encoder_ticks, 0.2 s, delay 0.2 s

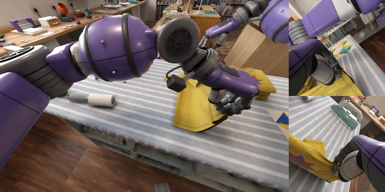R joints 124 54 -69 52 110 -91 -65, 597 -377 145, 4 -2 -100, 40 92 -1, 1, tips 16 42 122, 21 59 126, 4 59 124, -13 53 122. L joints 119 4 -79 104 105 -47 -19, 292 -242 144, -14 -31 -94, 38 86 -34, 0, tips 16 -44 122, 20 -59 125, 4 -56 124, -12 -52 122. Torso joints 343. Base. Head -9 49. Camera 187 -12 360, 65 -10 -75, -15 -99 0
3454,2661,1257,2643,3302,1018,1303,1,16,42,122,21,59,126,4,59,124,-13,53,122,3401,2092,1154,3237,3245,1517,1837,0,16,-44,122,20,-59,125,4,-56,124,-12,-52,122,343,0,0,2048,1949,2603

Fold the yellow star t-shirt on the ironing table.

3453,2640,1258,2646,3297,1027,1326,0,21,76,102,19,33,114,5,47,119,-13,53,121,3396,2146,1160,3265,3273,1506,1805,0,21,-77,102,20,-35,114,5,-45,119,-12,-52,122,342,0,0,2048,1951,2601
